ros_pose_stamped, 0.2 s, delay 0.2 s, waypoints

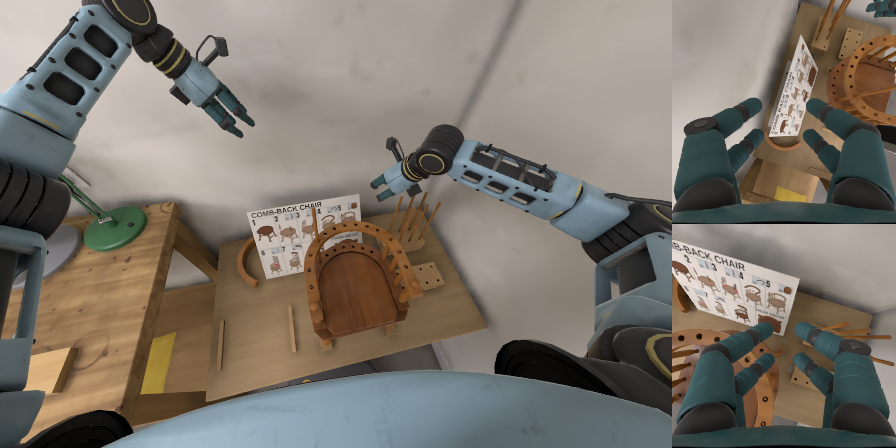R 541 -204 448, 44 19 -88, 38 -92 0, 20, tips 19 -18 131, 19 18 131, -19 18 131, -19 -18 131. L 646 140 616, 17 -45 -88, -93 -37 0, 42, tips 18 29 131, 19 -29 131, -19 -29 131, -19 29 131. Base. Head -8 54. Camera 127 -11 896, 58 -8 -81, -14 -99 0
right_pose: {position: {x: 0.5413, y: -0.2044, z: 0.4476}, orientation: {x: -0.950, y: -0.189, z: -0.242, w: 0.050}}
right_gripper: {position: 0.0199}
right_thumb: {thumb_x: 0.0186, thumb_y: -0.0179, thumb_z: 0.1309}
right_index: {index_x: 0.0186, index_y: 0.0182, index_z: 0.1306}
right_middle: {middle_x: -0.0186, middle_y: 0.0182, middle_z: 0.1308}
right_ring: {ring_x: -0.0186, ring_y: -0.0181, ring_z: 0.1307}
left_pose: {position: {x: 0.6456, y: 0.1401, z: 0.6159}, orientation: {x: 0.801, y: -0.545, z: 0.204, w: 0.140}}
left_gripper: {position: 0.0420}
left_thumb: {thumb_x: 0.0185, thumb_y: 0.0290, thumb_z: 0.1310}
left_index: {index_x: 0.0186, index_y: -0.0292, index_z: 0.1309}
left_middle: {middle_x: -0.0186, middle_y: -0.0293, middle_z: 0.1308}
left_ring: {ring_x: -0.0186, ring_y: 0.0290, ring_z: 0.1310}
base: {forward: 0.0000, left: 0.0000, turn_left: 0.000}
head: {pan: -0.139, tilt: 0.948}

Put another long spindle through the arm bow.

right_pose: {position: {x: 0.5840, y: -0.3316, z: 0.3676}, orientation: {x: -0.966, y: -0.074, z: -0.247, w: 0.018}}
right_gripper: {position: 0.0201}
right_thumb: {thumb_x: 0.0186, thumb_y: -0.0182, thumb_z: 0.1307}
right_index: {index_x: 0.0186, index_y: 0.0183, index_z: 0.1306}
right_middle: {middle_x: -0.0186, middle_y: 0.0192, middle_z: 0.1305}
right_ring: {ring_x: -0.0186, ring_y: -0.0179, ring_z: 0.1305}
left_pose: {position: {x: 0.6459, y: 0.1407, z: 0.6156}, orientation: {x: 0.802, y: -0.547, z: 0.199, w: 0.136}}
left_gripper: {position: 0.0422}
left_thumb: {thumb_x: 0.0185, thumb_y: 0.0298, thumb_z: 0.1310}
left_index: {index_x: 0.0186, index_y: -0.0297, index_z: 0.1308}
left_middle: {middle_x: -0.0186, middle_y: -0.0298, middle_z: 0.1308}
left_ring: {ring_x: -0.0186, ring_y: 0.0300, ring_z: 0.1304}
base: {forward: 0.0008, left: 0.0001, turn_left: 0.000}
head: {pan: -0.131, tilt: 0.950}
